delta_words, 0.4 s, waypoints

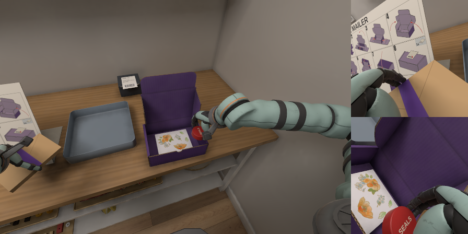R 100 427 345, 0 100 0, -45 0 89, 46, tips 13 10 105, 18 69 105, 4 68 105. L -436 431 228, 8 96 28, 89 5 -45, 81, tips 13 22 96, 18 -98 99, 4 -98 101. Base. Head -17 40. Camera 1393, 2 72 70, 100 -3 0

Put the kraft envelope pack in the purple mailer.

R down 2 close 15t501522496i499486498m501493499 Lt498497501i499517505m500511502 B500499500 E501500
